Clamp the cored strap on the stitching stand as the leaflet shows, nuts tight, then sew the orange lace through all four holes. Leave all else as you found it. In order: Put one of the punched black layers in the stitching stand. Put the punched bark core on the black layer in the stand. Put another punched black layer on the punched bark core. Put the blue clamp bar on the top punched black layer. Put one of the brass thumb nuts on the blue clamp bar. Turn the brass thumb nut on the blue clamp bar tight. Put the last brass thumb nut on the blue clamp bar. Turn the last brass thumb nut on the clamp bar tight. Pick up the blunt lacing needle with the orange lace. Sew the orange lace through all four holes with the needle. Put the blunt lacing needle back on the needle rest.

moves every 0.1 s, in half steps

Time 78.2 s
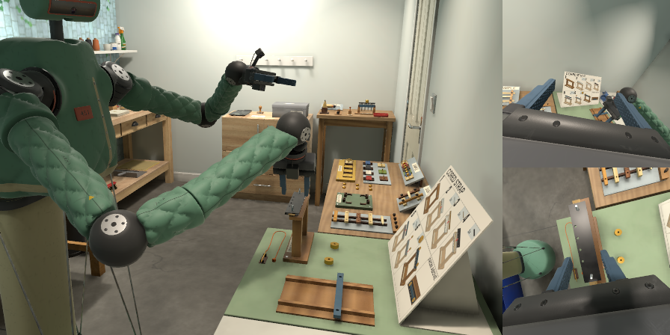C515 R532599546509592538598500478053e429592457 L527526619574507433435484426110e443576760

R482502392502500500481
R498516392502500498500
R515528397
R531538402502500500500
R538542403
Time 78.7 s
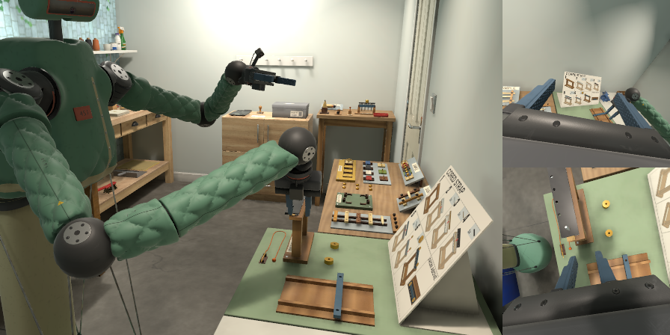C515 R532604520509591539598500478034e419591445 L527526619574507433435485426110e442576760

R540546403
R540546403502500498500e503504505
R538544405e509504510
R538544403e516498513
R540542405500502498500
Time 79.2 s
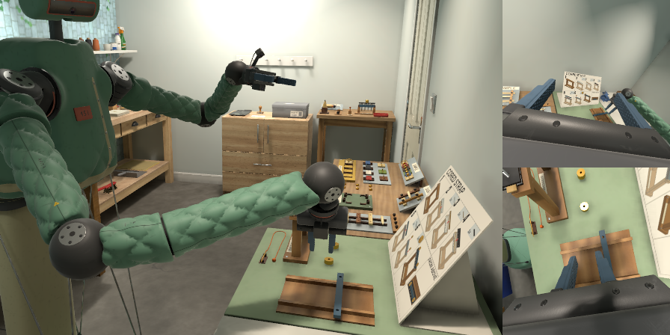C515 R545618492509591541598500478034e418591444 L527526618574507433435485426110e442576760

R537542411
R528532432
R517518456
R507504481
R501498494
